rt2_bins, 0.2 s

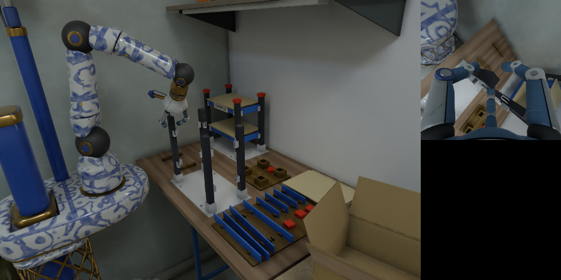R 360 15 270, 1 61 -79, 92 30 24, 46, tips 0 -32 147, 27 15 146, -27 16 146. Base. Camera -76 -1012 649, 47 79 -40, 84 -53 -7

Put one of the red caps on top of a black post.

0 128 127 131 128 128 128 171 128 128 128 128 128 128 128 128 128 128 128 128
